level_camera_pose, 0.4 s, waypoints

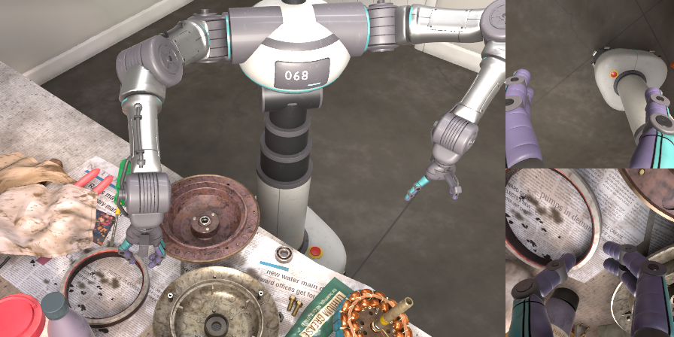R -188 738 491, -19 98 -3, 98 19 11, 21, tips 0 -17 96, 8 16 97, -8 16 97. L 376 802 695, 0 100 0, -99 0 -11, 83, tips 0 50 96, 8 -49 97, -8 -49 97. Camera 825, 0 72 69, 100 0 0
R453684373481598497598519511021t500500500i500500500m500500500 L594701424500600500401500489083t500500500i500500500m500500500

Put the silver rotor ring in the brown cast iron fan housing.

R453692373481598497598519511021 L594709424
